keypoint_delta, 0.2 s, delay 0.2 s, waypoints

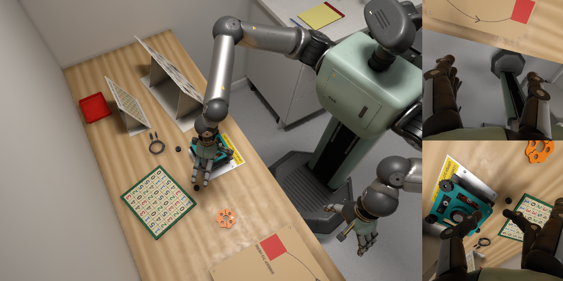R -48 1063 547, 0 100 -3, -33 -3 -94, 37, tips 0 -28 145, 23 102 129, 0 26 146, -23 103 129. L 367 945 255, 0 100 0, -60 0 80, 126, tips 0 76 145, 23 -74 147, 0 -74 147, -23 -74 147. Base. Camera 1222, -3 86 51, 100 4 0

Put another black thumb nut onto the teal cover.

R447560452474501502538499490t500501500m500500500r500501499 L500500501501500499501499499 B500499500
